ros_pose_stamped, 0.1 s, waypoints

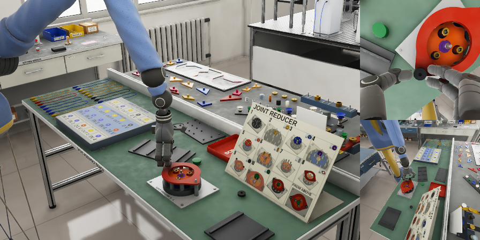R 176 -865 76, 0 -1 -100, -99 -15 0, 30, tips 0 -27 159, 15 25 160, -15 25 160. Base. Camera -1157 -1422 905, 85 32 -41, 32 -94 -6
pose: {position: {x: 0.1760, y: -0.8650, z: 0.0757}, orientation: {x: 0.760, y: -0.650, z: 0.001, w: 0.003}}
gripper: {position: 0.0300}
thumb: {thumb_x: 0.0000, thumb_y: -0.0272, thumb_z: 0.1587}
index: {index_x: 0.0152, index_y: 0.0252, index_z: 0.1601}
middle: {middle_x: -0.0152, middle_y: 0.0253, middle_z: 0.1602}
base: {forward: 0.0000, left: 0.0000, turn_left: 0.000}

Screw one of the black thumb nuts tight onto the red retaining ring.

pose: {position: {x: 0.1766, y: -0.8657, z: 0.0760}, orientation: {x: 0.832, y: -0.554, z: 0.004, w: 0.001}}
thumb: {thumb_x: 0.0000, thumb_y: -0.0271, thumb_z: 0.1587}
index: {index_x: 0.0152, index_y: 0.0239, index_z: 0.1599}
middle: {middle_x: -0.0152, middle_y: 0.0254, middle_z: 0.1601}
